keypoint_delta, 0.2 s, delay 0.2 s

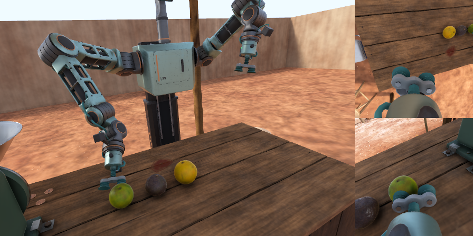R -214 349 438, 14 54 -83, -99 0 -17, 0. L 245 91 715, -20 96 -21, -98 -20 -1, 40. Camera 397, -3 33 94, 100 8 0

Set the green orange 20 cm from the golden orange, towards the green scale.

R502502500494500498494499499 L500500500
